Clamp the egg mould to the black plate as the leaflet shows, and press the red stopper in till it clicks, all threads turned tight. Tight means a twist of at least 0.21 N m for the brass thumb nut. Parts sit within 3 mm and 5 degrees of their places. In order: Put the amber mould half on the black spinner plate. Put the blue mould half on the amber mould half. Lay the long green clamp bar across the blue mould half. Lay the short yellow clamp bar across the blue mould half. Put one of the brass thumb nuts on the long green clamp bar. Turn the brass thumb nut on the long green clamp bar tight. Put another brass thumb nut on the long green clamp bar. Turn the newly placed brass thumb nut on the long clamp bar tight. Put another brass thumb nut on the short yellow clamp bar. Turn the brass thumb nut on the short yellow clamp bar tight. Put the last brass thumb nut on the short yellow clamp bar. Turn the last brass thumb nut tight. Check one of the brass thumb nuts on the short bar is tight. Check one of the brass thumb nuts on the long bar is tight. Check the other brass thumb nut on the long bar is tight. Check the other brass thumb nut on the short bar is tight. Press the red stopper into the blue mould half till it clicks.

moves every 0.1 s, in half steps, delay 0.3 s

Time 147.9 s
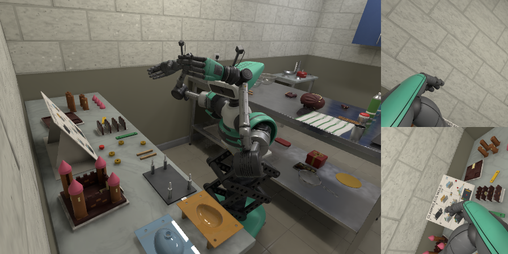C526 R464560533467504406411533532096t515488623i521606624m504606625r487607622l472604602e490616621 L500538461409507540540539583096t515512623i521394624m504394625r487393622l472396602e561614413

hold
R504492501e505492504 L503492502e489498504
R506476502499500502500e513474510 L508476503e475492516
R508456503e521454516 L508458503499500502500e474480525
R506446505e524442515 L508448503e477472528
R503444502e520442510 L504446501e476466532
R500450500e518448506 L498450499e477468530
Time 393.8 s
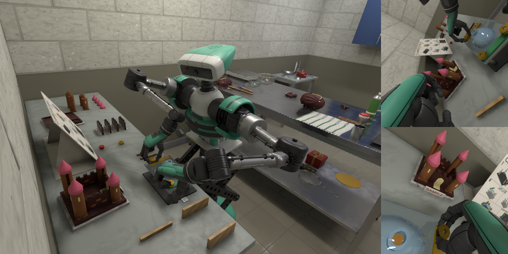C526 R469641449500600500406500466020t515531623i525565625m505567625r490540563l479539557e437573519 L489617372461591488562516423016t517474607i517431608m506456574r490460566l479461560e588593401

R501498498500530500500t506534485i496482493l500500498
R502498497500534500500t506531487i497484494m498479491r500501497l500501498
R501498498500534500500t508535484i497483493m497477489l500501498
R501498498500534500500t511539481i497481493m497475488r500501498e521494478
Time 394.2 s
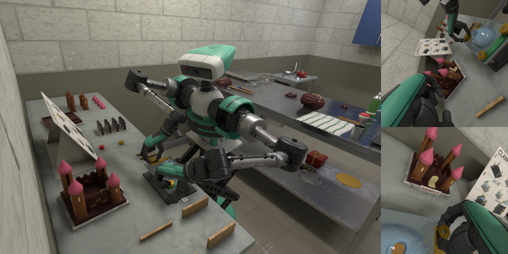C526 R469641449500600500402500480020t512530623i524563625m508568626r490540560l479540554e439573516 L489617373461591488562516423016t517474607i517431608m506456574r490460566l479461560e588593401

R501498498500536500500t513540479i496481492m498474487r500501499l500501499
R501496498499536502500m501475488l500501499e512516481
R501496498500534500500i495481492r500501499
R501498498500524500500
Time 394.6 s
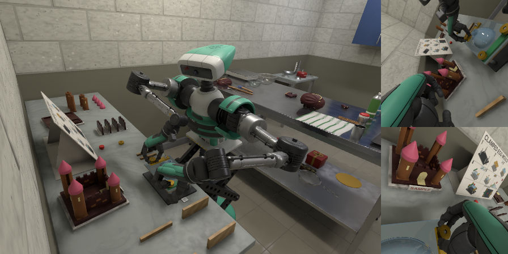C526 R469641449500600501400500505019t510531623i525562625m503567625r490541557l478541552e442574512 L489617372461591488562516423016t517474607i517431608m506456574r490460566l479461560e588593401

hold
R500496500t514539480i496478491r499501499
hold
Rt511530487i496483494m506481492r500501500
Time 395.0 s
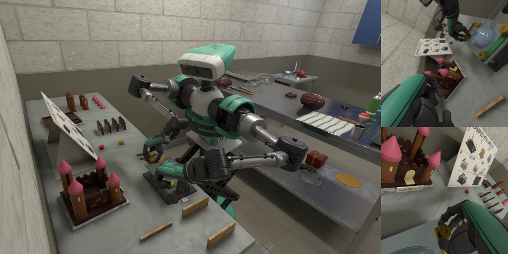C526 R469641449500600501403500525017t510532623i525563625m499565625r490542556l478542551e444577508 L489617373461591488562516423016t517474607i517431608m506456574r490460566l479461560e588593401

Rt503511497i496495498m502495498r501500500
Rt499500500i499501500m499501500
Rt499499500i499501500m498501500r500499500
Rt500499500i499502500m499501500
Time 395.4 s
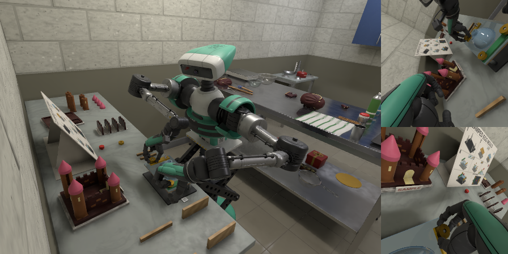C526 R469641449500600501403500525017t511532623i527563625m501565625r490543556l478542551e444577508 L489617373461591488562516423016t517474607i517431608m506456574r490460566l479461560e588593401

Rt501498500i499502500m499502500
Rt502493500i499506500m501506499r500499502l500499501
Rt504487500i499511500m503512499r500499504l501497503
Rt504491501i499508500m505509500l500499504
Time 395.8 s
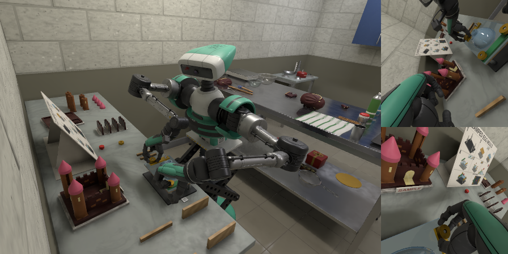C526 R469641448500600501403500525022t509529623i526566625m498568626r490542556l478542551e444577508 L489617372461591488562516423016t517474607i517431608m506456574r490460566l479461560e588593401

Rt503495501i499504500m506503500r500499506l500499503
Rm504498500l500501504
Rt501500500m503497500r500500504l501499504
Rr500500502l501499504
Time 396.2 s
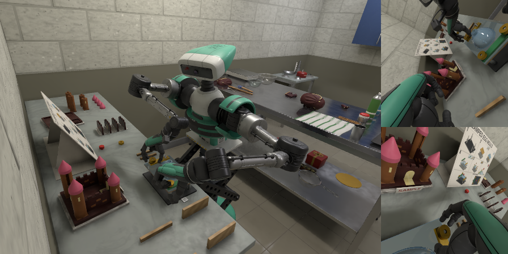C526 R469641448500600501403500525043t513518624i524575625m502578625r490541560l478540554e444577508 L489617372461591488562516423016t517474607i517431608m506456574r490460566l479461560e588593401

Rr500500502
hold
Rt501502500i500497500m500498500
R500498500498496499500t501503500i500499500m500499500
R500498503498494499500t501508499i499496499m500496499r500500499l500501499
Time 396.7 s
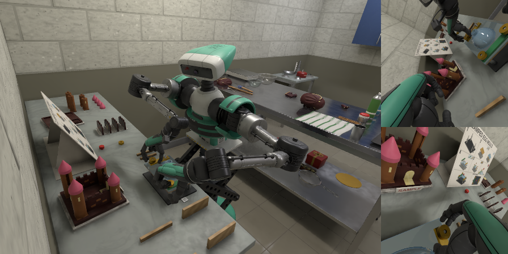C526 R469641448500600501403500525042t514518624i524575625m506575625r490540565l479539559e444577508 L489617372461591488562516423016t517474607i517431608m506456574r490460566l479461560e588593401

R499498504500490500500t500501500i499500500m500499500r500500501l500501500e497488508
R500498503500482500500t500505500i500496500m500497500r500500499l500500499e500474510
R500498503500454500500t500498501i500500501m500500501r500500501l500500501e490464527
R500500503500432500500
R499498502500450500500i500501500
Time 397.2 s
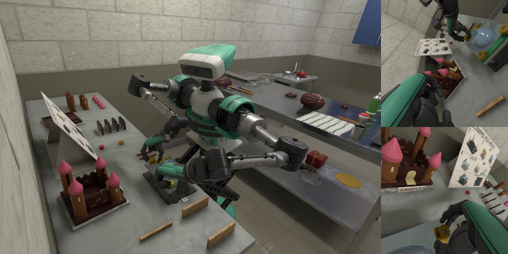C526 R469641449500600500402500521034t515523624i523572625m506572625r490540565l479539559e444576509 L489617372461591488562516423016t517474607i517431608m506456574r490460566l479461560e588593401

hold
hold
R503500500500500500500
Rt500504500i500498500m500497500
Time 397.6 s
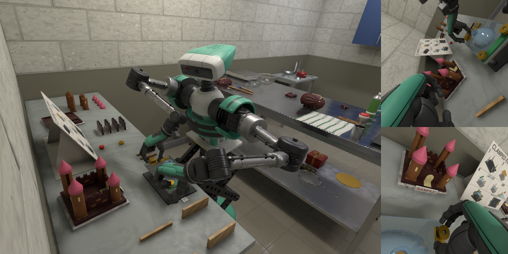C526 R469640449500600500401500485035t515522625i523572626m506572626r490540566l479539560e440571515 L489617373461591488562516423016t517474607i517431608m506456574r490460566l479461560e588593401

Rt500509500i500492500m500491500
R499498502500502500500t500513500i500488500m500487500
R500500500500504500500t500505500i500491500m500498499
Rt501511496i499498498m500494496r500500499l500500499
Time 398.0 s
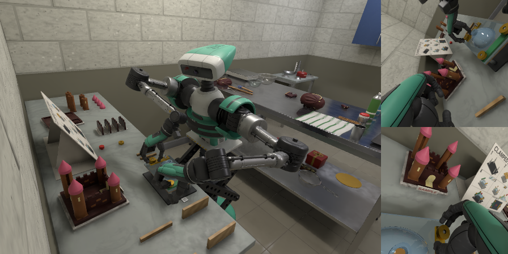C526 R469641449500600500401500483034t515522625i524572625m506571626r490540566l479539560e440571515 L489617372461591488562517423016t517474607i517431608m506456574r490460566l479461560e588593401

R504500501500502500500t503529488i498491496m499487493r500500497l500500497
R503500502500502500500t506542478i497482492m499478489l501500497
R502498501500504500500t504534484i498484494m499481491r500500497
R499498502500508500500t504531486i498485495r500500497l501501498
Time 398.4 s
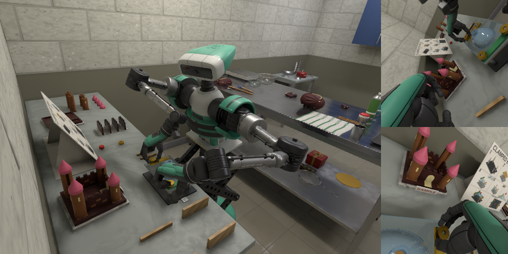C526 R469640449500600500401500485023t515528625i524565626m506568626r490540566l479539560e440571515 L489617372461591488562516423016t517474607i517431608m506456574r490460566l479461560e588593401

R499498502500512500500t504534483i497483494m499479490l500500498
R500498500500518500500t506538480i497482493m500477489r500500497l500500498
R500498500500526500500r500500497l500500498e512498487
R500498500500530500500l500501498
